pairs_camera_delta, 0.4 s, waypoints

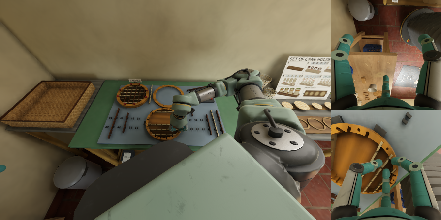R 67 105 655, 0 55 84, 3 84 -55, 22, tips 0 -17 147, 21 10 148, -14 9 146. L -515 190 267, 0 61 80, 86 -40 31, 142, tips 0 82 147, 71 -41 147, -71 -41 147. Base. Head -30 53. Camera 645, 0 -60 -80

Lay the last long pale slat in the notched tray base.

R: position x=+97 y=-19 z=+4 rotation rx=-1.2 ry=-18.4 rz=-26.9 grip=+1 thumb thumb_x=+0 thumb_y=-2 thumb_z=+0 index index_x=-4 index_y=-1 index_z=-1 middle middle_x=-2 middle_y=+1 middle_z=+0 | L: position x=+0 y=+0 z=+0 rotation rx=+0.0 ry=-0.1 rz=+0.1 | base forward=+0 left=+0 turn_left=+0.0
